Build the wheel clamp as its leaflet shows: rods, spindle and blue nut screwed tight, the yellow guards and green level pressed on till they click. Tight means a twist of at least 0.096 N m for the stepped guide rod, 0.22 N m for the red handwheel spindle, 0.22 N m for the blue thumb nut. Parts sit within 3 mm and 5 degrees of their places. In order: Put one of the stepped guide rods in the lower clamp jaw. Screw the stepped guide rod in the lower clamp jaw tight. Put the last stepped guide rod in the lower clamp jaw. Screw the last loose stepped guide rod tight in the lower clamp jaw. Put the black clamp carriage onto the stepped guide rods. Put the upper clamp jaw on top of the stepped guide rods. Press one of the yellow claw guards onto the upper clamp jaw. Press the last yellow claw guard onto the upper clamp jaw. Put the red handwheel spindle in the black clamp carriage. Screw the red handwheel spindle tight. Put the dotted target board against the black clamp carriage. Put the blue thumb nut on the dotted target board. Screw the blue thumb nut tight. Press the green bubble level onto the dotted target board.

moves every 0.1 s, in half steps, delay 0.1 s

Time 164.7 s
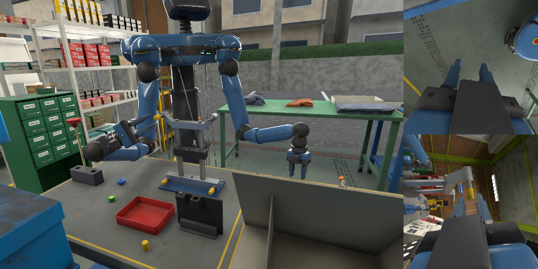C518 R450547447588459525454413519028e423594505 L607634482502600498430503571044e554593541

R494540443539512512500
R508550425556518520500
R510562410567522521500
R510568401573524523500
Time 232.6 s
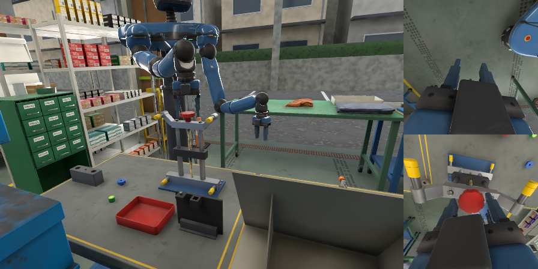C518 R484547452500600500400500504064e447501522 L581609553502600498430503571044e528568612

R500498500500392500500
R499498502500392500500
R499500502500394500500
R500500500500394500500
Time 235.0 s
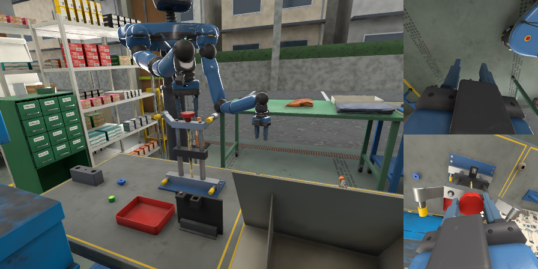C518 R484547452499600500600501504053e447501522 L581609553502600498430503571044e528568612

R503500502498586499500
R502500501498604499500
R502500501500608500500
R501500503498610499500
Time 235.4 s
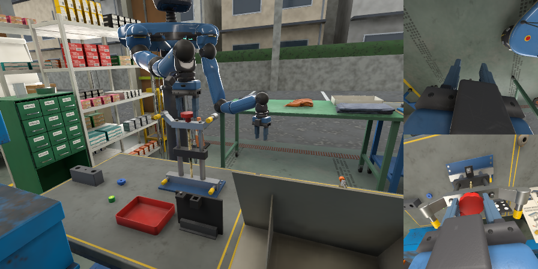C518 R484547452499600501588501453053e448500522 L581609553502600498430503571044e528568612

R499500502500610500500
R498500503500610500500
R498500503500608500500
R499500506500608500500
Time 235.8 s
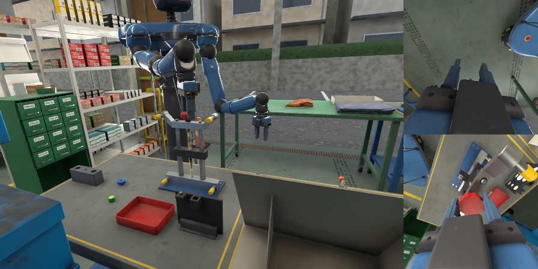C518 R485547451500600501525501403053e448499521 L582609553502600498430503571044e528568612

R498500508500608500500
R498500508499608502500
R497500510499608502500
R498500511499608502500
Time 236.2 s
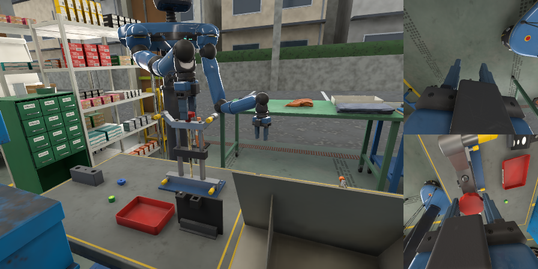C518 R485547451500600500447501415053e447499521 L581609553502600498430503571044e528568612

R497500512501608503500
R499500513502608501500
R499500513502608501500
R501500514502608501500
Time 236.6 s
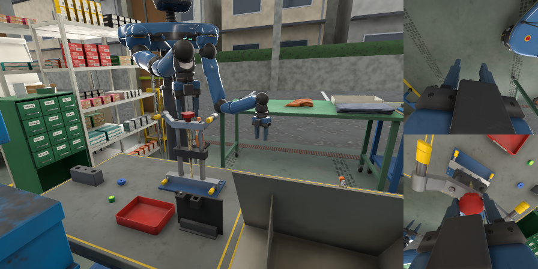C518 R484547450500600500402500481053e447500521 L581609553502600498430503571044e528568612

R502500515502608501500
R503500514502608501500
R505500515502608501500
R506500513503606499500
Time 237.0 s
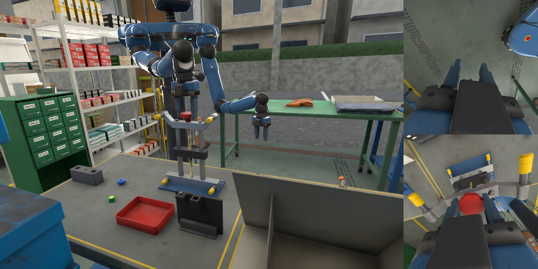C518 R483547450500600499419500559053e447500522 L581609553502600498430503571044e528568612

R506500513503606499500
R507500511503608499500
R508500510501604498500
R508500510501590498500
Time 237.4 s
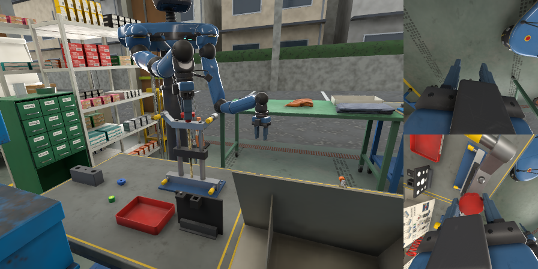C518 R483547451499600500488500599053e447501522 L581608553502600498430503571044e528568612

R509500508501574498500
R509500508501556498500
R510500506501540498500
R509500505501522498500
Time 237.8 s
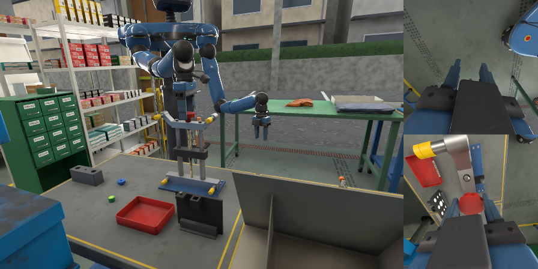C518 R483547452499600500542500591053e447501522 L581608553503600498430503571044e528568612

hold
hold
R502498501500500500500
hold
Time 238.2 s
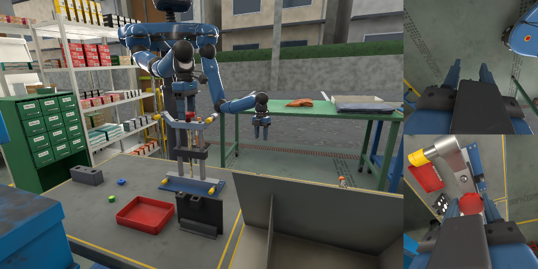C518 R483547452499600500550500586053e447501522 L581608553502600498430503571044e528568612

hold
hold
R500500500
hold
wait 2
